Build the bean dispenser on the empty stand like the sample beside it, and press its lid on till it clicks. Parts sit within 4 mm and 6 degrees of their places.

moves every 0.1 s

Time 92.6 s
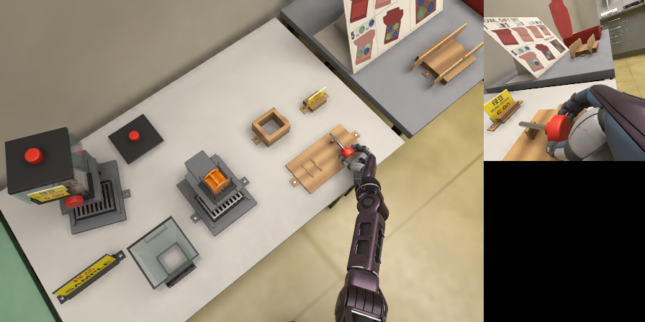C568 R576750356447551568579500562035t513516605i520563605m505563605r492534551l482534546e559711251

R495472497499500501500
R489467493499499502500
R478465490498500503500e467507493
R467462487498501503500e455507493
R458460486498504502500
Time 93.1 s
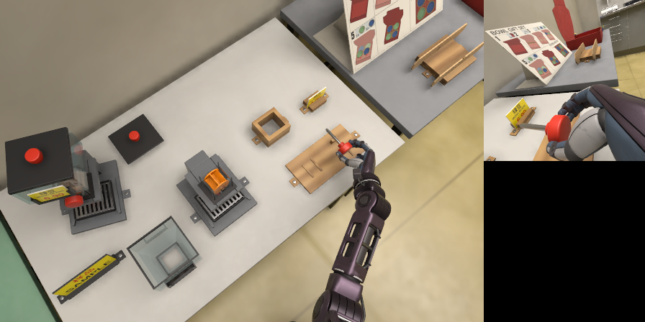C568 R569735353446551567579504561034t512516604i520563605m505563605r491535550l482534545e546714248

R453460485498507501500
R455463486499509499500
R461467488499509498500
R473477492500507498500
R486488496500504499500
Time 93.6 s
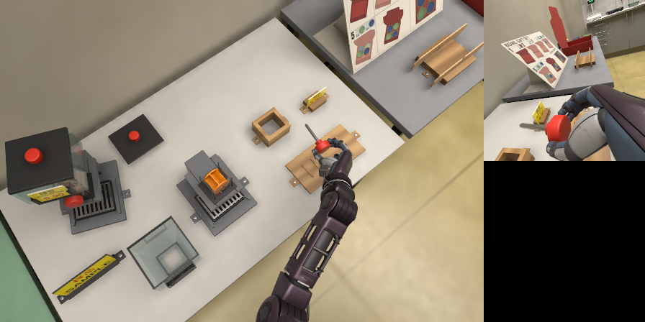C568 R550719347455553572586504550034t512516604i520563605m505563605r491535550l482534545e518711246

hold
R500499499
hold
B500501501
B502508504
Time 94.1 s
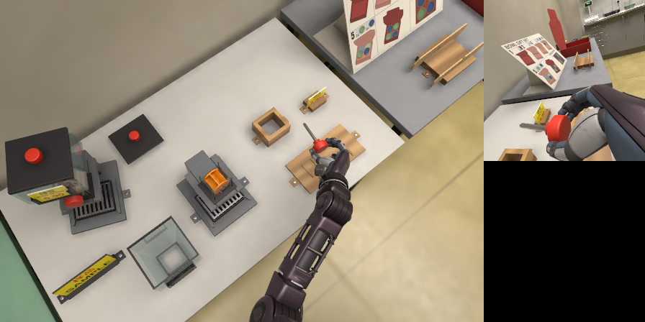C568 R550719347456553573587504549034t512516604i520563605m505563605r491535550l482534545e516710246

B504521511
B507537519
B509549526
B511558531
B511561532
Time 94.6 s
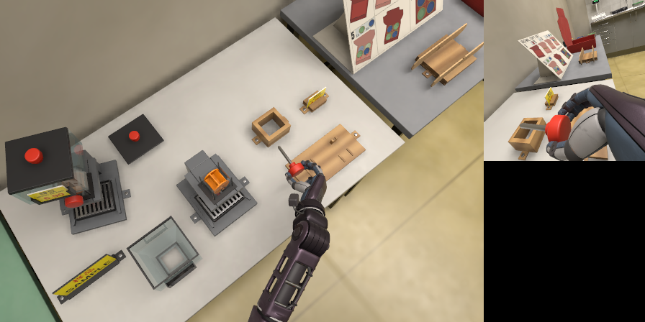C568 R530718328451553570583504555034t512516604i520563605m505563605r491535550l482534545e504710225

B511560532
B510552528
B508542523
B506529515
B503513507
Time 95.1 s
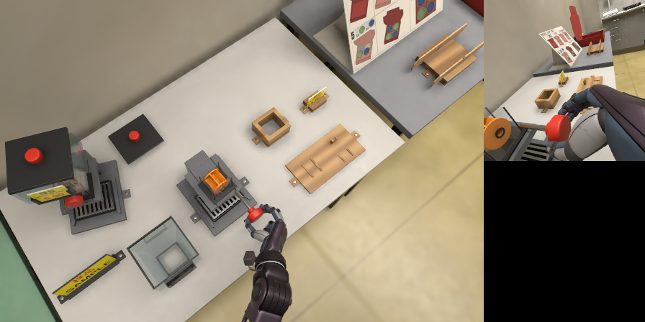C568 R507718302445553565578504562034t512516604i520563605m505563605r491535550l482534545e491710197

hold
hold
hold
hold
hold
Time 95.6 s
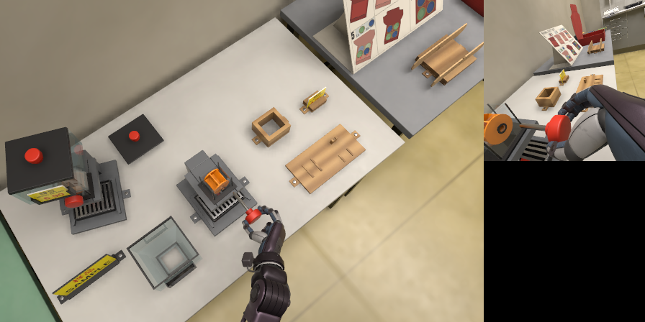C568 R507719302445553565578504563034t512516604i520563605m505563605r491535550l482534545e490710197

hold
hold
hold
hold
hold
R494495495499500499500
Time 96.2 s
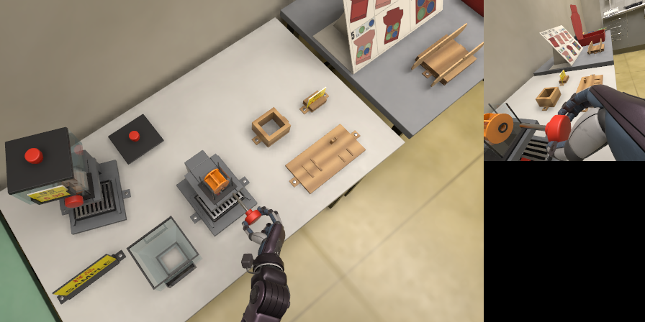C568 R507719302445553565578504563034t512516604i520563605m505563605r491535550l482534545e490710196

R488492493
R489492493499500499500
hold
hold
hold
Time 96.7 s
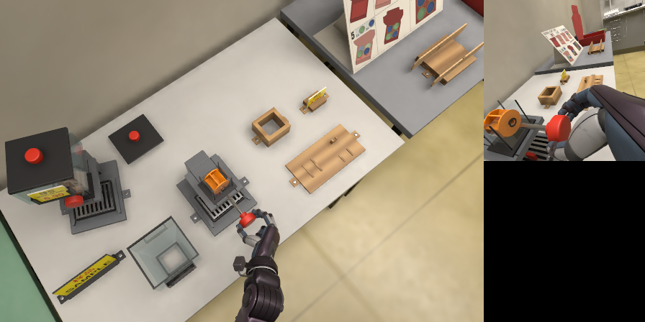C568 R503716300446555564578504563034t512516604i520563605m505563605r491535550l482534545e487709195

hold
hold
Rt499506499i501497500m500498500
hold
hold
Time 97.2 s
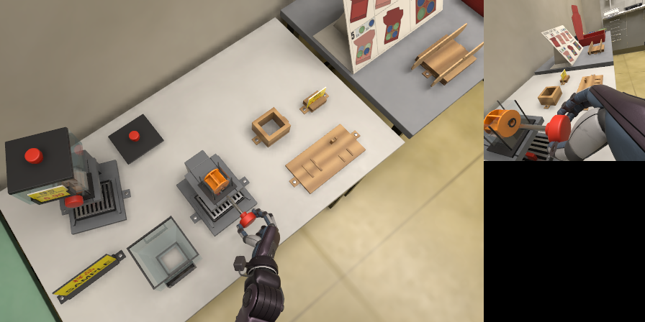C568 R503716300446555564578504563034t511516604i521563605m505564605r491535550l482534545e487709195

R500500503501499501500
R499500506502498502500
R498500508502498502500
R496500507501498501500t502506499m500497499
R494499506
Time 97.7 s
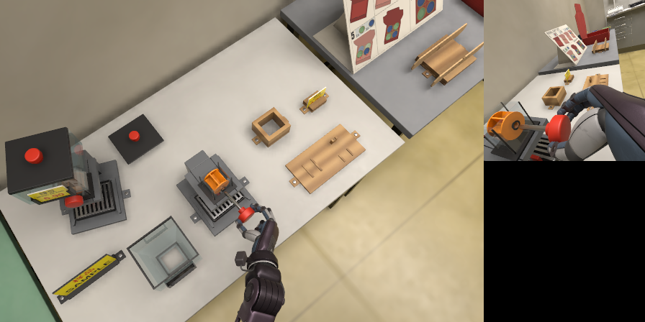C568 R502717303443552563576504565034t511517604i521563605m505564605r491535550l482534545e489709197

R494499505
R494499506
R494499506
R494499506
R494499505
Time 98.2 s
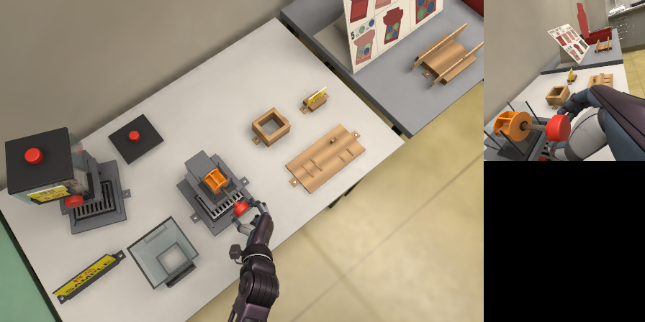C568 R499717307443552563576504565034t512516604i521563605m505564605r491535550l482534545e488708200

R496499503
hold
hold
hold
R497499503
R494499507t502506499i499497499m500497500
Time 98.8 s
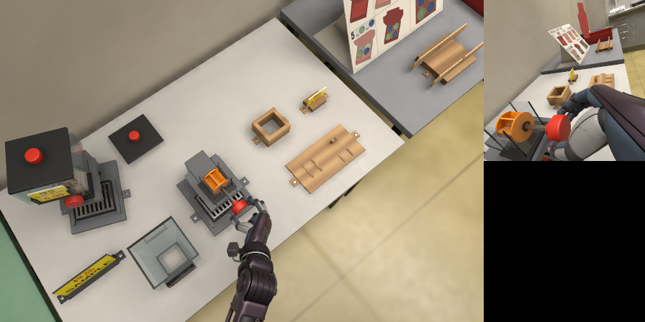C568 R498717308443552563576504565034t512516604i521563605m505564605r491535550l482534545e487707201

R491499509
R491500509
R491499510
R491499510
R491499509
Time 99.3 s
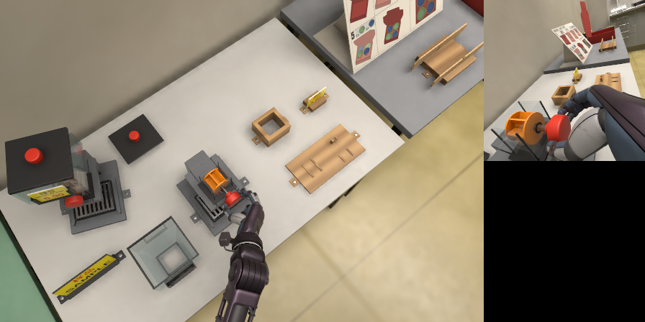C568 R494717313443552563576504565034t513516604i520563605m505563606r491535550l482534545e485704205

R491499508
R494499505
hold
hold
hold
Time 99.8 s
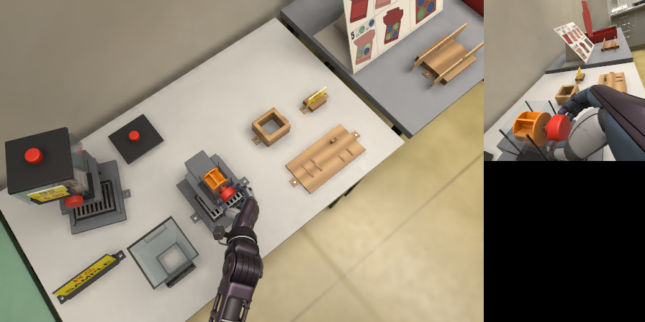C568 R492717316443552563576504565034t513516604i520563605m505563605r491535550l482534545e484702207

Rt500503500i500498500m500499500
Rt499500500i500499500m500499500
Rt500498500i500502500m500502500
Rt500496500i500505500m500505500
Rt501490500i500511500m500511500r500500501l500500501
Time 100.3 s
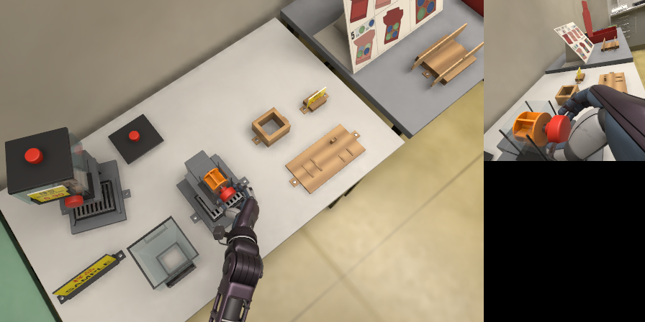C568 R492717316443552563576504565041t513513604i520567605m505567606r491535550l482534545e484702207

Rt500491500i500508500m500509500r500500502l500499502
Rl500499503
Rr500500502l501499502
Rl501499502
Rr500500502l501500501
R504497495l500500502
R510494488r500500502
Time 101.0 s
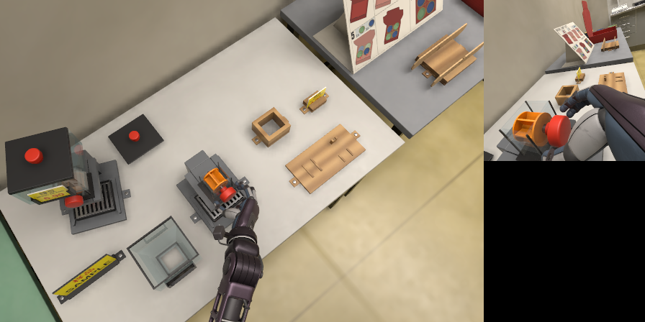C568 R492717315443552563576504565056t513505604i520573605m505574606r491535554l482533549e484703207

R514490481
R515488477
R505486474497501499500r500499501
R489484469493502498500
R472485467492503497500m500499500
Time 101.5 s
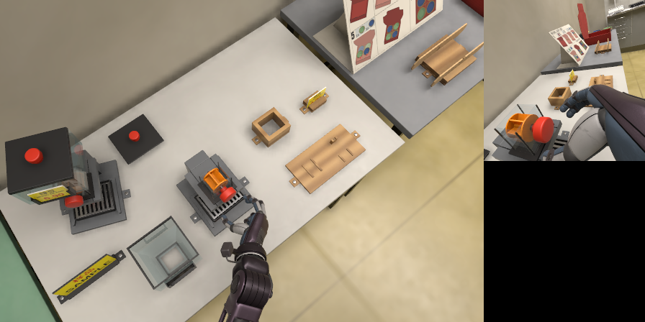C568 R497712306444554562576505564056t513505604i520573605m505574606r491534555l482533550e481704200

R461491468494503497500
R455498472498502498500
R454504476503501499500
R458507480507501499500
R464507483509500500500
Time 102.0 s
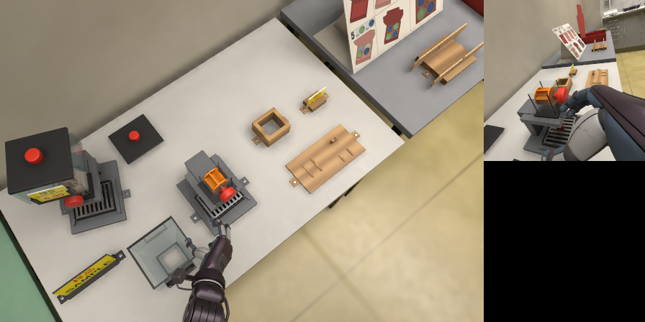C568 R476710292448558563579504561056t513505604i520573605m505573606r491534556l482533550e466697184

R475504487508499500500
R488502493
hold
hold
hold
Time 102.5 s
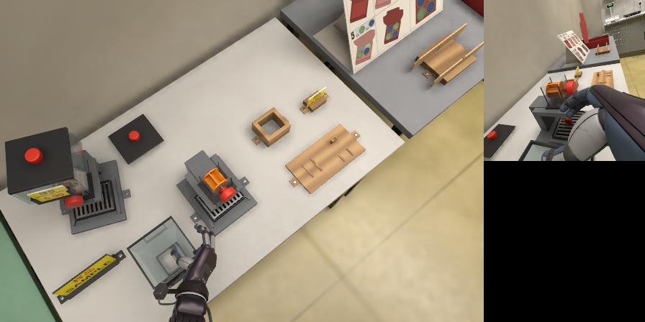C568 R469712289448553567579500562056t513505604i520573605m505573606r491534556l482533550e465696178

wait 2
Ri500501500
Rt500496501i499505501m500503500r500499504l501500501
Rt500491500i498510500m499508500r500500519l501498511
Rt500487499i498513499m499513500r498520541l499508531
Rt500488498m498513499r498549542l496535539
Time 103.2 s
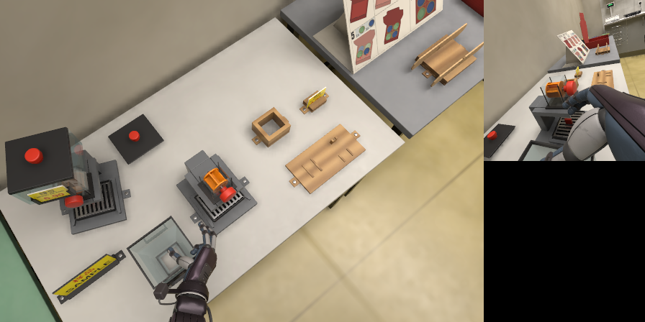C568 R469712289448553567579500562077t513495604i518585605m504583606r490540587l483533572e465696178

Ri499506499r498551527l493551525
Rr500539506l495544506
Rt500499500m500502500r500516498l499524495
Rr500508498l500509497
R500500499t500517501i500489501m500487500r500490499l500479503
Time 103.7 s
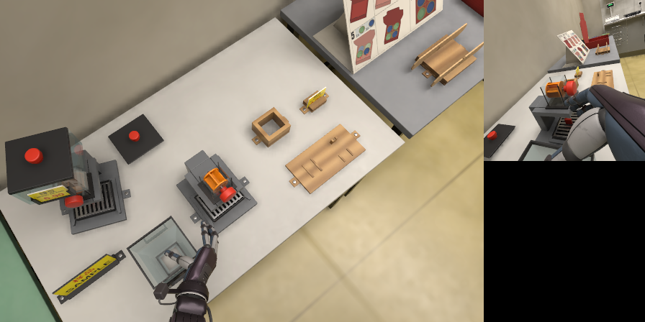C568 R469712289448553567579500562081t513490603i518589604m503590605r489589602l477585587e465696178

R500502500t500512501i500488501m500487500l500481505
R499503500t500514500i500487500m500488500r500488500l501495502
R499504501t500511500i500489500m500488500r500488500l501495500
R499504501501501501500t500513500i500488500m500488500r500488500l500497500
R500504501t500513500i500488500m500488500r500488500l500490500
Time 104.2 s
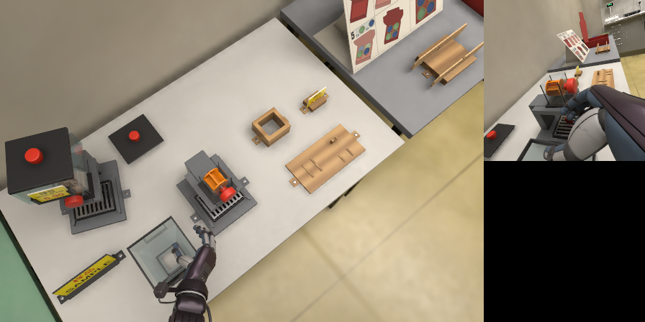C568 R469714290448553567579500561043t513512605i518567605m503568605r489568602l477565592e465696178

R500503500t500507500m500492500l500500499
R500503500t501512498i500494499m500497499r500495500l500498500
R499504501t500502500i500496500m500496500r500496500l500498500
R499505501t500503500m500499500
R499506501t501519494i500488498m500493499r500498500
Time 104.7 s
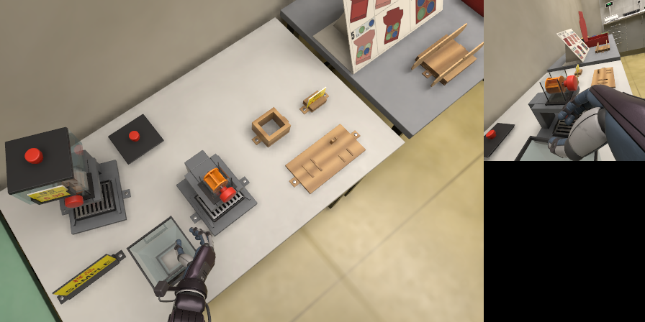C568 R468716290448553567579500561026t513521604i518559605m503561605r489560602l477561592e465697179

R499508502t500499500i500499500m500498500
R497513503t501512496i500493498m500496499
R496518505t499489503i500505501m500501501
R496520505i500504501
R496518505
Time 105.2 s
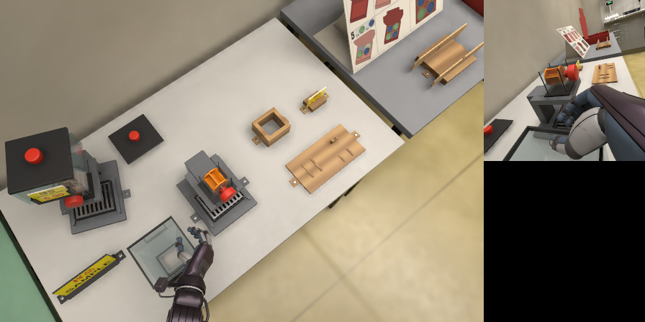C568 R466724293448553567579500561023t513522604i518557605m503558605r490559602l477561592e466697181

R497513502
hold
hold
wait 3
Rt500506500i500495500m500495500r500495500l500495500
hold
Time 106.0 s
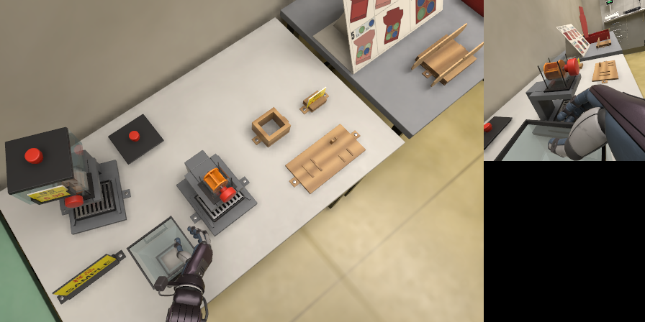C568 R466726293448553567579500561024t512521605i518558606m503558605r489558602l477560592e466697182

Rt500506500i500494500m500495500r500495500l500495500
Rt500505500i500494500m500495500r500495500l500494500
Rt500505500i500494500m500495500r500495500l500494500
Rt500505500i500494500m500495500r500495500l500494500
Rt500505500i500494500m500495500r500495500l500494500
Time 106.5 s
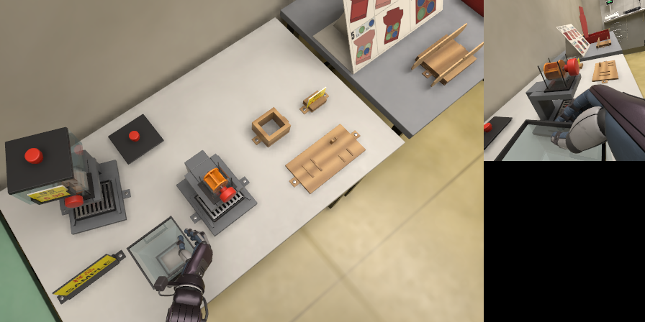C568 R466726293448553567579500561007t512530605i518548606m503549605r489550602l476551592e466697182

Rt500505500i500494500m500495500r500495500l501494500
Rt500505500m500494500r500495500l501495500
Rt500503499m500499500r500492500l501494500
Rt501508497i500495498m500499499
R500500500t501513494i499494497m500499498r500498499l500498499
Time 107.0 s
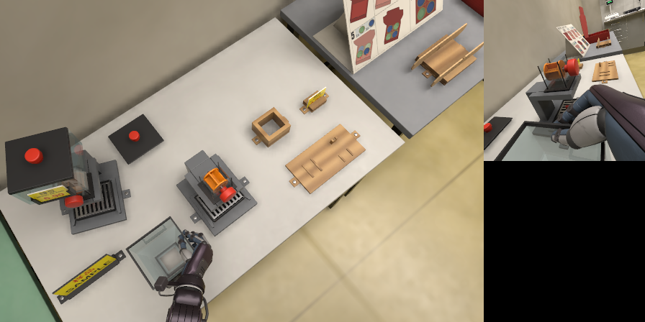C568 R466726293448553567579500561001t512530605i518544606m503545606r489543603l477543593e466697182

Rt502516494i499494497m500498498r501497499l500498499
hold
Rt501513495r501498499l501500500
Rr500497499l501500500
Rl501499500
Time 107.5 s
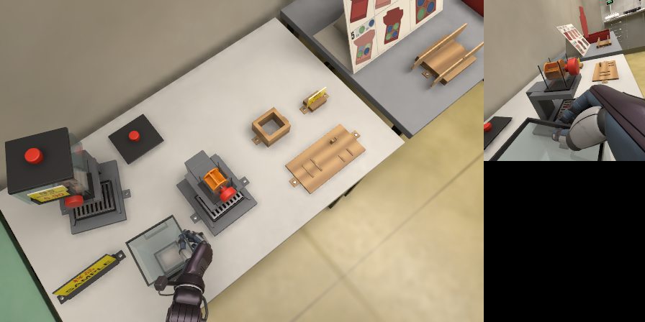C568 R466726293448553567579500561000t513532605i517544606m503544604r489543603l477542592e466697182

hold
hold
R501499499
R502499499
hold
